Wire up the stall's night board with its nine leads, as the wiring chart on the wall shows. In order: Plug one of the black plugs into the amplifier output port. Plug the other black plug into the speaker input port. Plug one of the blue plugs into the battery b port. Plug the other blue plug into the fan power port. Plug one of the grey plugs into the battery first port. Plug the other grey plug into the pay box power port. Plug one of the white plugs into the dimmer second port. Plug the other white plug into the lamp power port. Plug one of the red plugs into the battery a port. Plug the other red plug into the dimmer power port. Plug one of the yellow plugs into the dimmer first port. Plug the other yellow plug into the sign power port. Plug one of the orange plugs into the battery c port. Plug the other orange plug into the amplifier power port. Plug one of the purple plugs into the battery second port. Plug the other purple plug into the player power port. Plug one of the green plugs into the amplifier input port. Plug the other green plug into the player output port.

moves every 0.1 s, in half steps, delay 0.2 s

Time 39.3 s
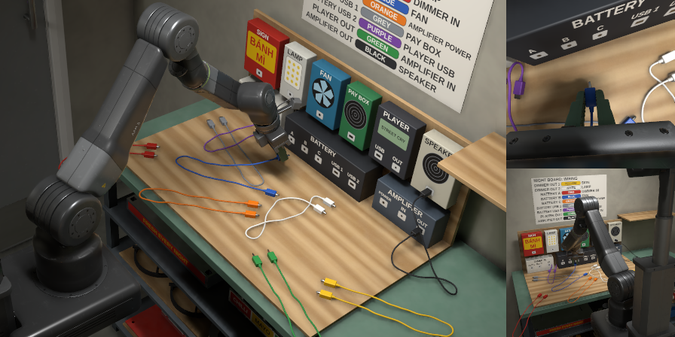C539 R547825662535591520550500413015e473708610

R516508517
R505502505
hold
R500498498
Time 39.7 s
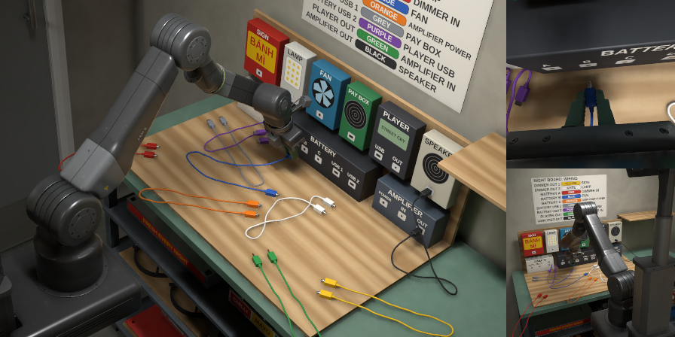C539 R554830670531591526564500423015e479715614

hold
R504498501
R512498509502500498500
R515498513
R513498511
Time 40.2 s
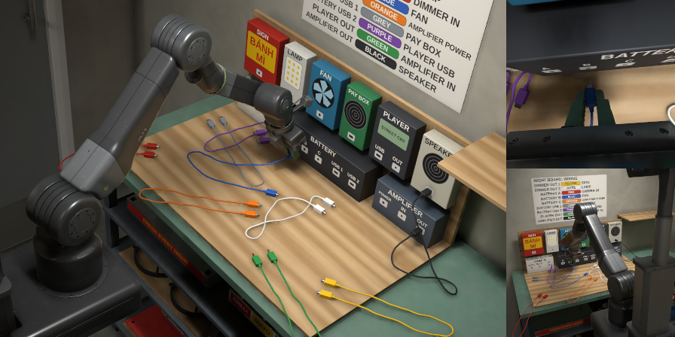C539 R555830671532591526564500423015e479715614

R515496511
R517498513
R517498513
R518498514
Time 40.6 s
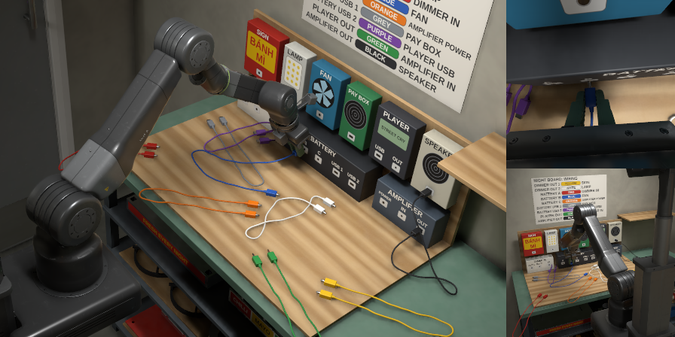C539 R559830674532591526564500423015e481718616

R518498514
hold
R508498506
R502498502
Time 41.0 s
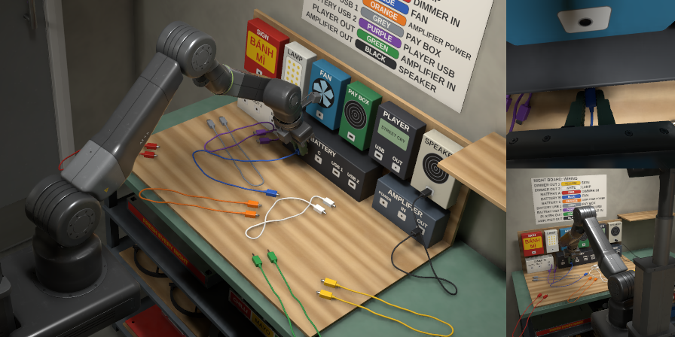C539 R560830675531592526564500423015e482721617

R498498498
hold
hold
R500498498502498500513
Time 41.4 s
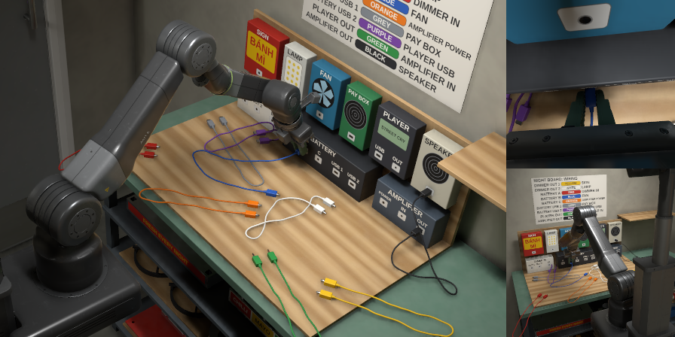C539 R560830675532591527564500423015e482720617

hold
hold
hold
hold
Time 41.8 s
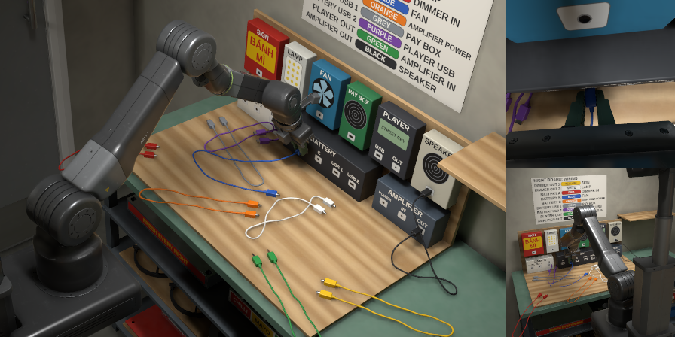C539 R560830675532591527564500423015e482720616

hold
R497496497500502500500
R488488491500504500500
R475476479500510500500
R456462461500528498500
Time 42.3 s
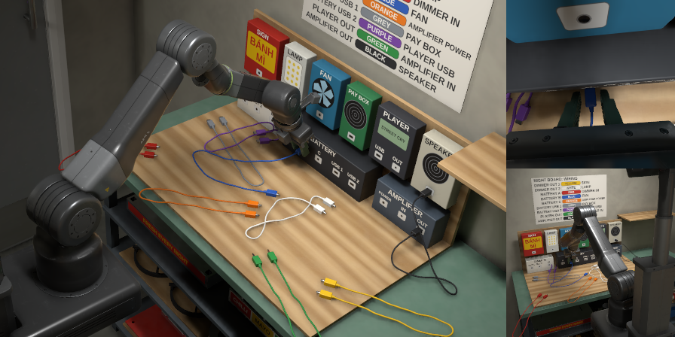C539 R560830675532591527564500423028e482719616

R438452444500546498500
R426452437500560500500
R423456433500568500500
R426460435500572500500
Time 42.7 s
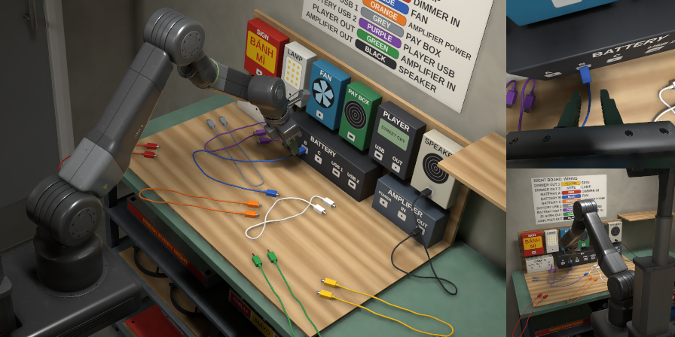C539 R551822667538590520547500412028e474709612

R428464436500572498500
R434470443500566498500
R444474451500556500500
R459482464498542500500
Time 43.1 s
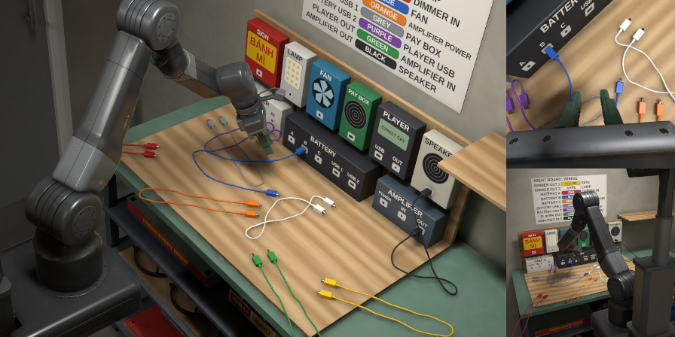C539 R535813653544590498496500400028e461698606

R474488477498526500500
R487494489498514502500
hold
R499500496500500500500
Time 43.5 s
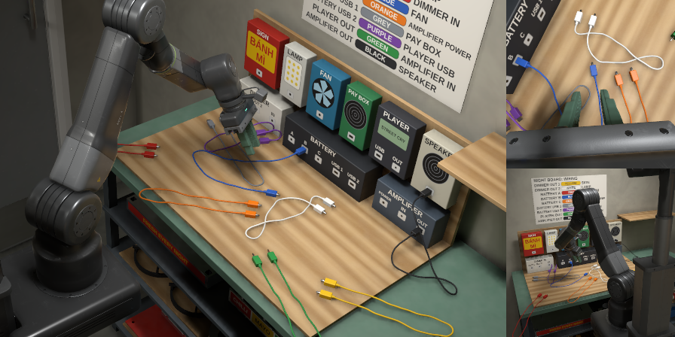C539 R526809645542590484464500407028e456695604

hold
hold
R509508494500498500500
R522520489500494500500
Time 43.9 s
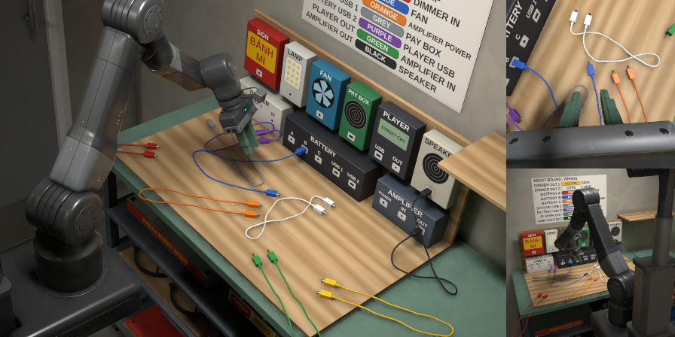C539 R525809645541590483462500407028e456695604

R537536481500490500500
R548546479502488500500
R548546477502488502500
R543540480500488500500
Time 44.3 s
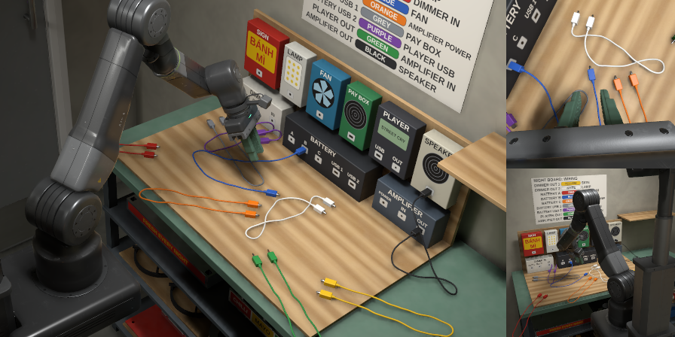C539 R530814643541590485466500406028e460697605

R529528485500490500500
R516516490
R507506494
hold
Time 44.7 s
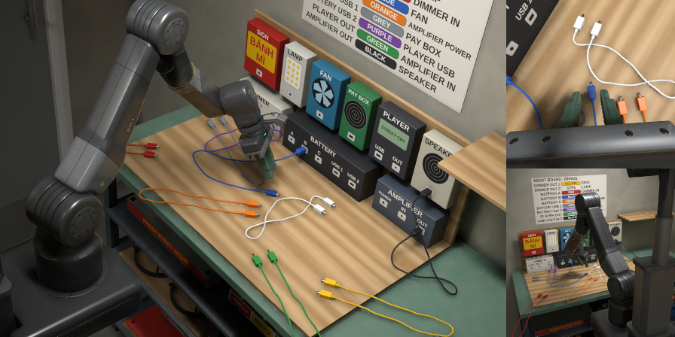C539 R539823639542590489474500403028e468701606

hold
hold
R500510498500498500500
R498522498
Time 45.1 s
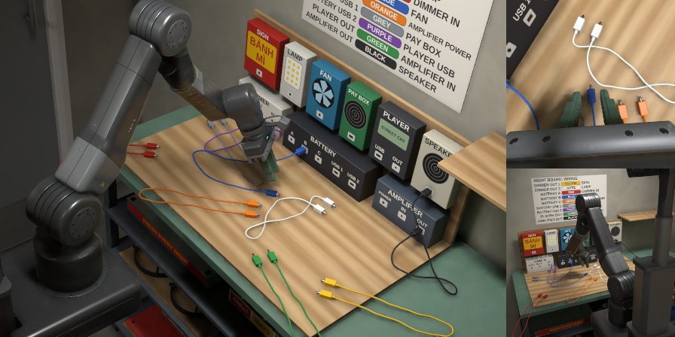C539 R540824638542590489475500403028e469702607

R498536498
R498546500
R500546498500498498500
R500540498
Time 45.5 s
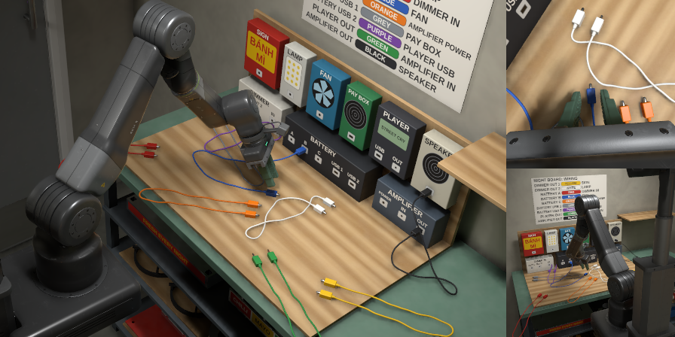C539 R540830639542590489476500403028e471705609

R498528498502500500500
R498518498
R500506498
hold
